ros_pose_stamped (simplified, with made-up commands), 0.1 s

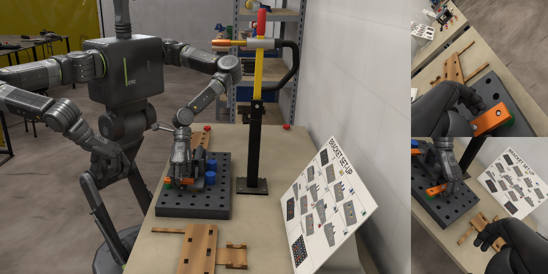R 377 -382 171, 0 0 -100, 64 77 0, 42, tips 15 18 124, 24 75 125, 6 75 125, -10 40 66, -22 39 59. L 379 -112 39, 1 0 -100, -60 80 0, 38, tips 15 -20 125, 24 -74 126, 6 -73 125, -10 -40 66, -21 -39 60. Base. Camera 1176 -888 670, -60 70 -39, 76 65 0
right_pose: {position: {x: 0.3773, y: -0.3816, z: 0.1713}, orientation: {x: -0.342, y: -0.940, z: 0.000, w: 0.001}}
right_gripper: {position: 0.0423}
right_thumb: {thumb_x: 0.0148, thumb_y: 0.0179, thumb_z: 0.1242}
right_index: {index_x: 0.0235, index_y: 0.0750, index_z: 0.1253}
right_middle: {middle_x: 0.0062, middle_y: 0.0754, middle_z: 0.1254}
right_ring: {ring_x: -0.0097, ring_y: 0.0401, ring_z: 0.0657}
right_little: {little_x: -0.0215, little_y: 0.0394, little_z: 0.0590}
left_pose: {position: {x: 0.3787, y: -0.1116, z: 0.0392}, orientation: {x: -0.317, y: 0.948, z: -0.001, w: 0.004}}
left_gripper: {position: 0.0383}
left_thumb: {thumb_x: 0.0150, thumb_y: -0.0201, thumb_z: 0.1246}
left_index: {index_x: 0.0239, index_y: -0.0737, index_z: 0.1257}
left_middle: {middle_x: 0.0061, middle_y: -0.0730, middle_z: 0.1250}
left_ring: {ring_x: -0.0101, ring_y: -0.0403, ring_z: 0.0658}
left_little: {little_x: -0.0210, little_y: -0.0394, little_z: 0.0597}
base: {forward: 0.0000, left: 0.0000, turn_left: 0.000}

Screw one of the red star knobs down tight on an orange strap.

right_pose: {position: {x: 0.3774, y: -0.3815, z: 0.1714}, orientation: {x: -0.342, y: -0.940, z: 0.000, w: 0.000}}
right_thumb: {thumb_x: 0.0148, thumb_y: 0.0180, thumb_z: 0.1242}
right_middle: {middle_x: 0.0062, middle_y: 0.0750, middle_z: 0.1253}
right_ring: {ring_x: -0.0097, ring_y: 0.0401, ring_z: 0.0659}
right_little: {little_x: -0.0214, little_y: 0.0394, little_z: 0.0591}
left_pose: {position: {x: 0.3785, y: -0.1114, z: 0.0542}, orientation: {x: -0.317, y: 0.948, z: -0.001, w: 0.004}}
left_gripper: {position: 0.0384}
left_thumb: {thumb_x: 0.0146, thumb_y: -0.0194, thumb_z: 0.1246}
left_index: {index_x: 0.0238, index_y: -0.0738, index_z: 0.1257}
left_middle: {middle_x: 0.0060, middle_y: -0.0733, middle_z: 0.1249}
left_ring: {ring_x: -0.0101, ring_y: -0.0403, ring_z: 0.0661}
left_little: {little_x: -0.0207, little_y: -0.0394, little_z: 0.0597}
base: {forward: 0.0001, left: 0.0000, turn_left: 0.000}
